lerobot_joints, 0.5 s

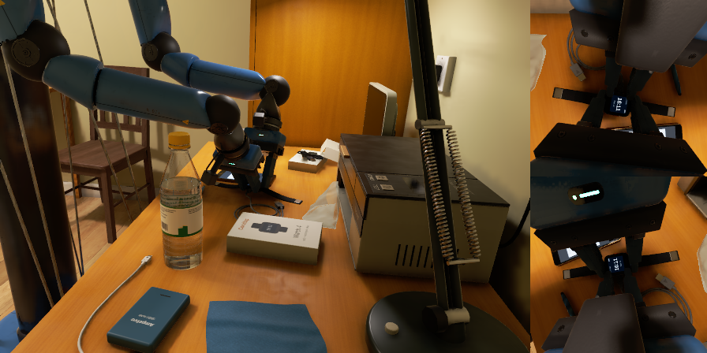R joints -28 11 67 33 -60 -68, 455 101 32, 7 57 -82, 99 -12 0, 21. L joints 1 6 77 25 -86 81, 459 127 33, -4 -42 -91, -99 11 0, 45. Torso joints 753. Base. Camera 745 -676 351, -29 90 -34, 95 32 4
{"right_j1.pos": -27.8, "right_j2.pos": 10.7, "right_j3.pos": 67.1, "right_j4.pos": 33.0, "right_j5.pos": -60.5, "right_j6.pos": -67.9, "right_grip.pos": 23, "left_j1.pos": 0.6, "left_j2.pos": 6.4, "left_j3.pos": 76.6, "left_j4.pos": 24.6, "left_j5.pos": -86.3, "left_j6.pos": 80.7, "left_grip.pos": 48, "t1.pos": 753.3, "forward.pos": 0.0, "left.pos": 0.0, "turn_left.pos": 0.0}

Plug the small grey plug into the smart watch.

{"right_j1.pos": -27.7, "right_j2.pos": 11.1, "right_j3.pos": 65.5, "right_j4.pos": 33.3, "right_j5.pos": -59.5, "right_j6.pos": -68.6, "right_grip.pos": 23, "left_j1.pos": 0.6, "left_j2.pos": 7.1, "left_j3.pos": 73.3, "left_j4.pos": 24.7, "left_j5.pos": -84.0, "left_j6.pos": 79.7, "left_grip.pos": 64, "t1.pos": 753.3, "forward.pos": 0.0, "left.pos": 0.1, "turn_left.pos": 0.0}
